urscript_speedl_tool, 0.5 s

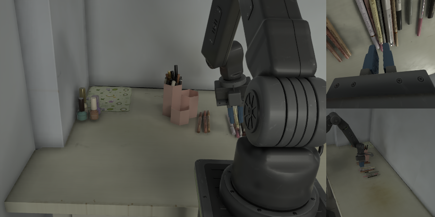R 221 440 843, 22 98 0, 97 -22 -11, 13. Camera 492, 2 45 89, 100 -4 0

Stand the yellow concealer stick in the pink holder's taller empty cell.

speedl(in_tool([-0.005, 0.002, 0.038, 0.01, -0.01, 0.00]), a=5)
rq_move(225)
